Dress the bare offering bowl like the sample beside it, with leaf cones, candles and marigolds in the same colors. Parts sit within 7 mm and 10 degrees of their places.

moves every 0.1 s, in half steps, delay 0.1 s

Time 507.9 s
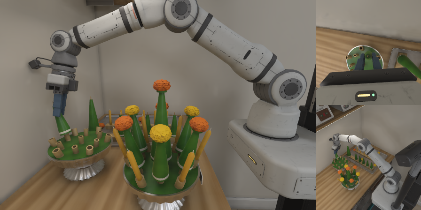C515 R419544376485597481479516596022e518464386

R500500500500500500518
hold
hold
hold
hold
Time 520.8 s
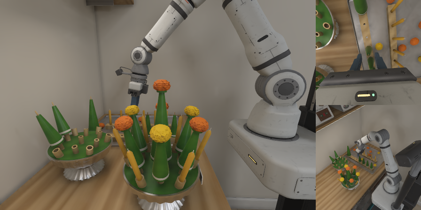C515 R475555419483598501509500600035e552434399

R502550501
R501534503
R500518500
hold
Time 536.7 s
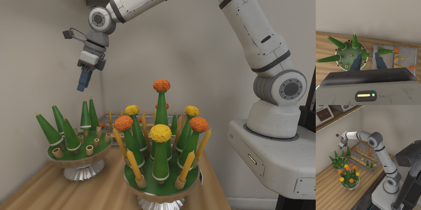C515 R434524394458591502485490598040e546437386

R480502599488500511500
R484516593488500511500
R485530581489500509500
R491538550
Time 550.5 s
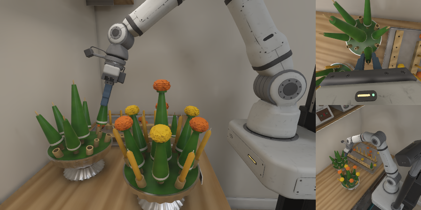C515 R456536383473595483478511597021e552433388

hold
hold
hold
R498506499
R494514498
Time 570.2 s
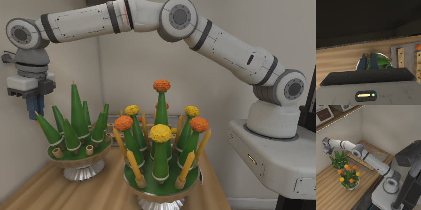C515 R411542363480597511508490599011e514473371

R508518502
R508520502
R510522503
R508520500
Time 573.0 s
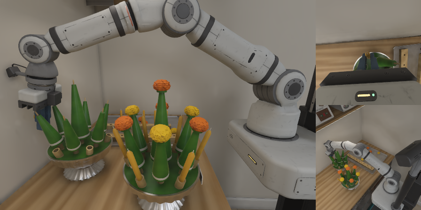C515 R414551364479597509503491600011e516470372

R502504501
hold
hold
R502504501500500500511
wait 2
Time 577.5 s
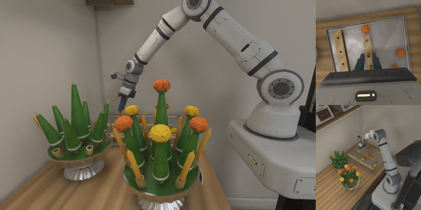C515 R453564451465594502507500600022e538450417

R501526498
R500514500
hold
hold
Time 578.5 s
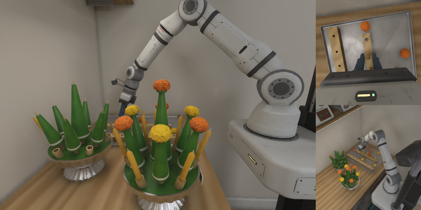C515 R453570451465594502507500600019e536453418

R500496500
R500476500
R501448498
R500422494500502500500
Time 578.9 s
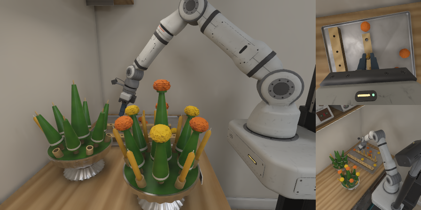C515 R453568451465594502507500600011e536452418

R494408486
R478416462495502494500
R463432436490502491500
R452452418488504490500
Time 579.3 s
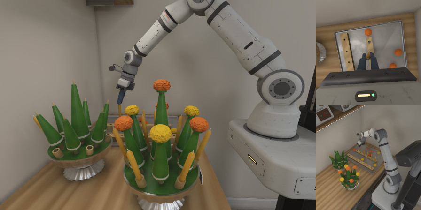C515 R451550447466594502508501600011e542445413

R447464413488504490500
R446470410489504488500
R447474408487504488500
R447474408486504490500
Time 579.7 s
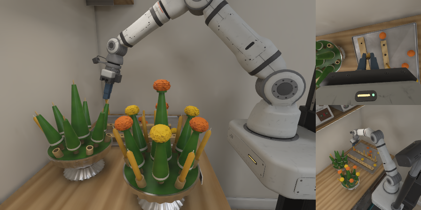C515 R440541429474596495511508599011e536447406

R446472410488504490500
R447474408488506490500
R447478408488506490500
R452492412488504492500
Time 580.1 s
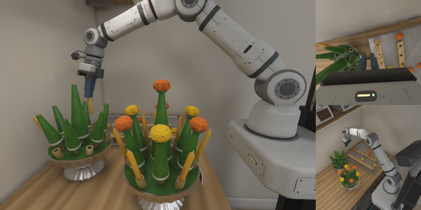C515 R429536409482598487516516597011e528454399

R458508418490502493500
R475526444493502496500
R490534472
R500522492498500499500
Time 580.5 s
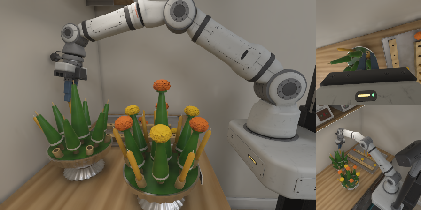C515 R420537392487597481519521596011e519464394

hold
R500500500
hold
hold
hold
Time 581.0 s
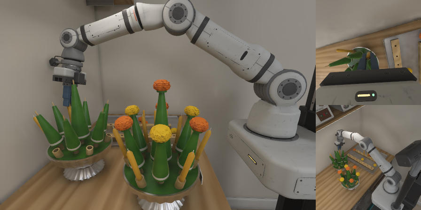C515 R420540391488597480520522596011e518466393

R503506499
R505514497
R506520495
R506520495
R506520494
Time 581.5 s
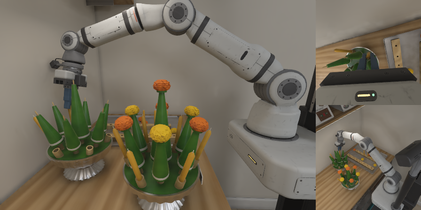C515 R421543390488597480520522596011e518465393

R504520493
R504516495
R503512497
hold
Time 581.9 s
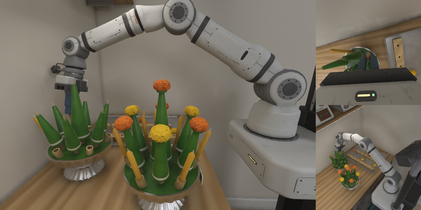C515 R422547389488597480520522596011e518465393

hold
hold
R500500500500500500519
hold
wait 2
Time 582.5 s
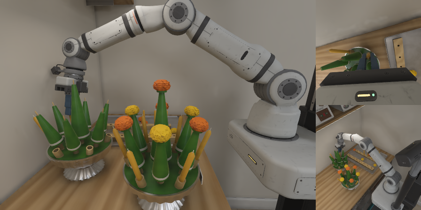C515 R422548389488597480519522596017e518465393

hold
hold
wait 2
R501476509
R504452520
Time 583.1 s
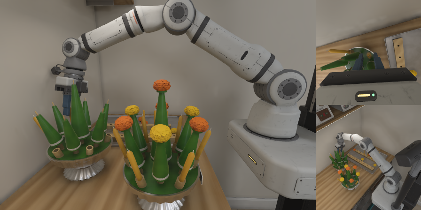C515 R422548389488597480520522596030e518465393

R516438543502500501500
R531442564506498502500
R549460580508498502500
R562484584508498502500
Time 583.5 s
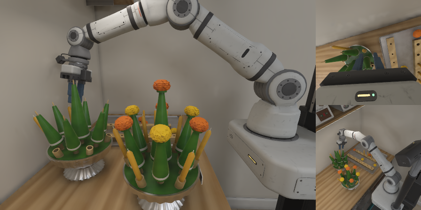C515 R425537398487598482519520596030e523460396

R568506586510496501500
R568516584510496501500
R569522582510496501500
R569526582510496501500
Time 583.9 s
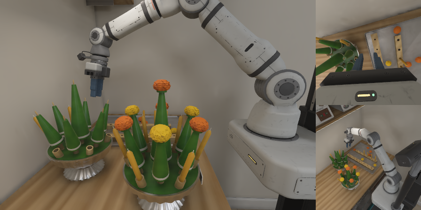C515 R439536416486598488516514598030e533449402

R569528582512498502500
R569528582511498504500
R569528580510496503500
R568532579510496501500
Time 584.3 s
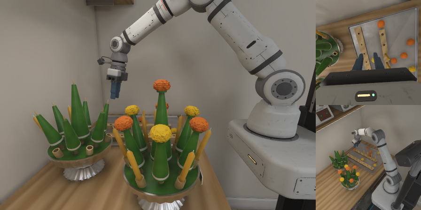C515 R453542434484599495514507599030e541443407

R561542573510498501500
R551550560508498500500
R531552537
R510544514
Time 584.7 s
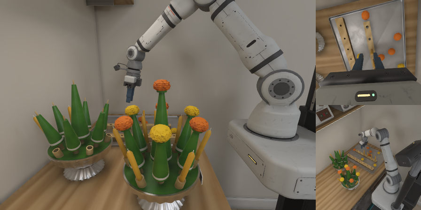C515 R466551449482598501511501599030e546442413

R501526503
hold
hold
hold
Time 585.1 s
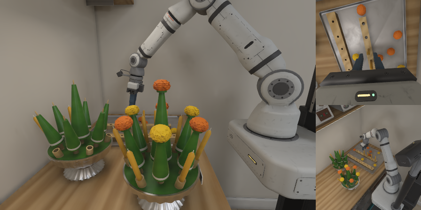C515 R468557451483598502511500599030e544444415

hold
R502516501502500501492
R502534501
R503548499
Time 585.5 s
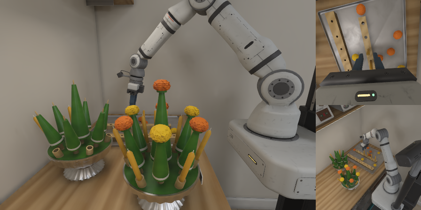C515 R468560451482598503511499599030e544444415

R502548501
R502538501
R500526500
R500514500
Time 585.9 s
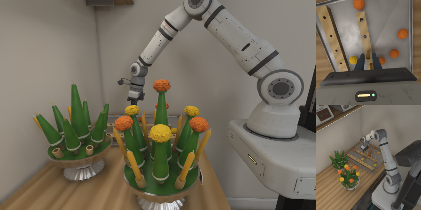C515 R468569451483598502511499599022e540448417

R500504500
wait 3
R500500500500500500488
hold
hold
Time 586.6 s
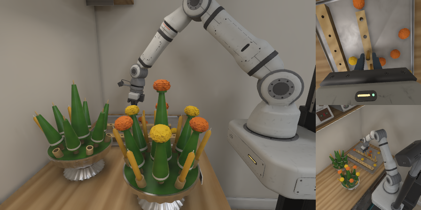C515 R468570451482598503511499599022e539449418

hold
R500484500
R500460500
R501432498
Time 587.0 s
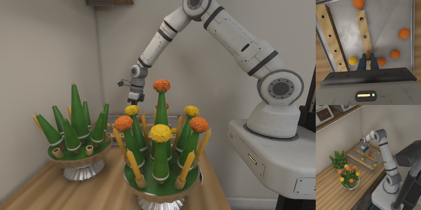C515 R468569451483598502511499599012e540449418

R502410494
R501396490500498500500
R500392481
R499394470503496499500
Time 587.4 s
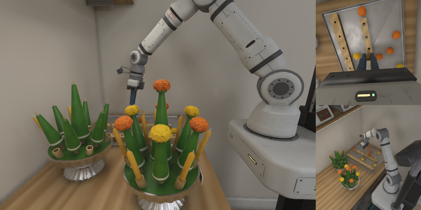C515 R468554450482598503511499599012e547441413

R497400457503496497500
R497408443503494497500
R496418432505492497500
R496432419506492495500
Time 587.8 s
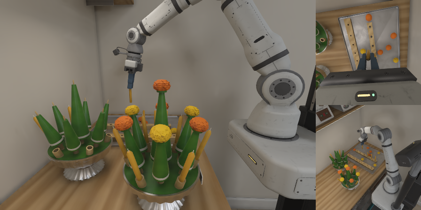C515 R468532443483599504508497600012e556433405

R495446408506490495500
R493460400506488495500
R493472395506488494500
R493486393506488494500
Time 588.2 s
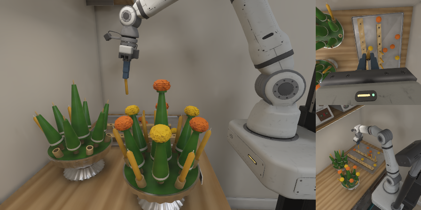C515 R467517422486599508500492600012e561429395

R491496393506488495500
R491500393506488495500
R487502393508488496500
R479506393508488496500
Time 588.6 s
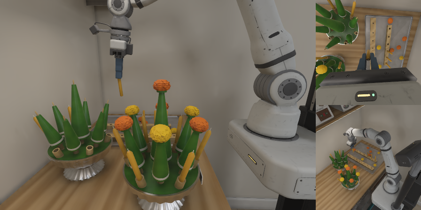C515 R465515399489599512490487599012e560429387

R472510395506488494500
R466512400506488494500
R459512402506488495500
R452512404506488495500
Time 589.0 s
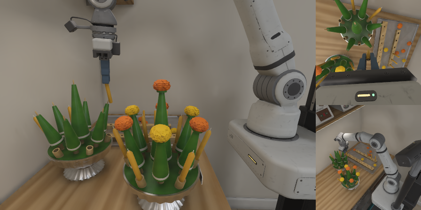C515 R459517376492598517481482597012e553432378

R445514408508488496500
R437518413508488496500
R433518419506488495500
R429522424506488495500
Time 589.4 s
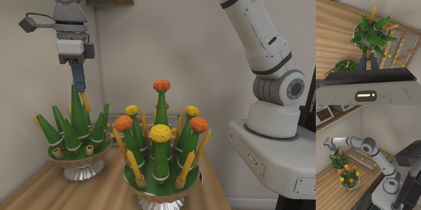C515 R448520356493597522472477593012e540443367

R424528428506490495500
R432546443505490497500
R451570468504492499500
R473574492
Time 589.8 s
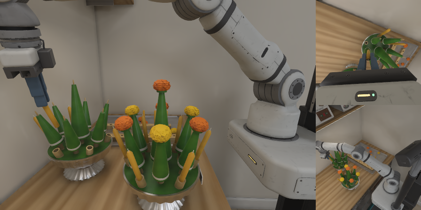C515 R433527341495597525464475590012e523464357

R490558505500498500500
R501536511
R502514507
hold
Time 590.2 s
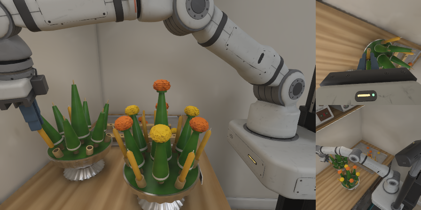C515 R429540340495596526462474589012e519471356

hold
hold
hold
R503508505
R503518509
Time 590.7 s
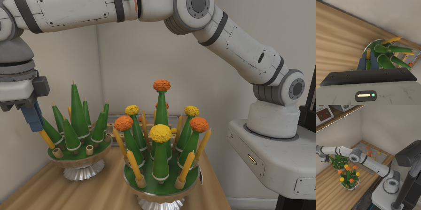C515 R429540341495596526462474589012e519471356

R503522509
R502522507
R504522508
R504520508
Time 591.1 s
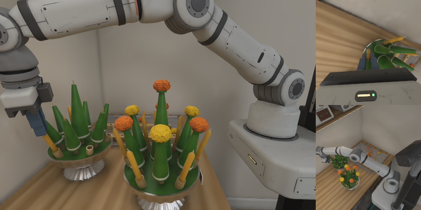C515 R430544342495596526462474589012e520470357

R502514507
R501512504
hold
hold
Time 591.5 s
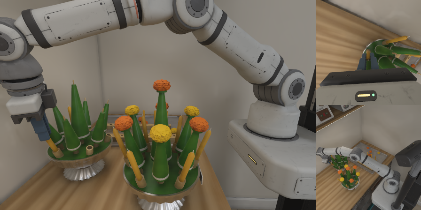C515 R430547344495596526462474589012e519470357

R500502500500500500518
hold
hold
hold
R502498501
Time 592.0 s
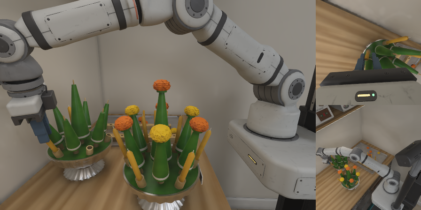C515 R430548344495596526462474589026e519470357

hold
hold
hold
R497476491
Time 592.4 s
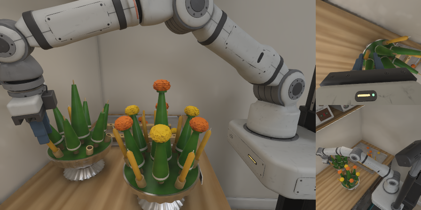C515 R430548344495596526462474589030e519470357

R496450480
R501424475
R512410481499502502500
R537416501497504503500
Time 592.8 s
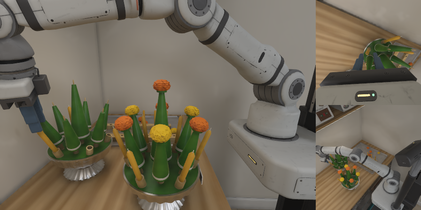C515 R430536340495596526462474589030e520469356

R563434526495506503500
R580462552493508502500
R582486565493508502500
R578502574492508504500
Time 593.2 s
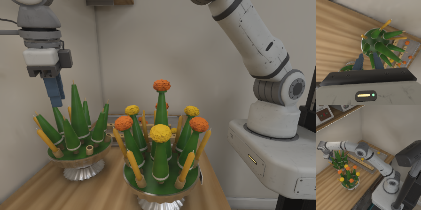C515 R444525347493597522467477591030e532452361

R570508578492508504500
R564510585493510502500
R558512591493510502500
R551512593492508504500
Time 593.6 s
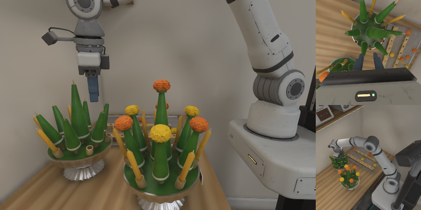C515 R458527365492598518474481595030e547437372

R548512596492508504500
R541514596495508503500
R537516597495508503500
R534518600492508504500
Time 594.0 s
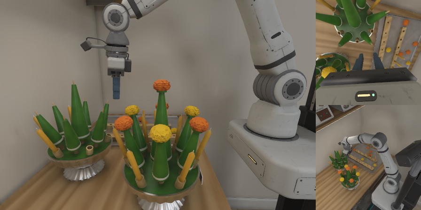C515 R468530385490599513480485597030e556430381

R533518602492510504500
R529518603495510503500
R526518600495508503500
R523518601492508504500
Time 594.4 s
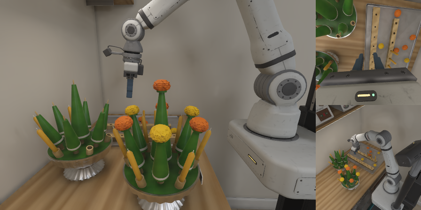C515 R474534407488599508487490599030e561428390

R523518603492508504500
R521520603494508505500
R519524602494508505500
R519532600495508503500
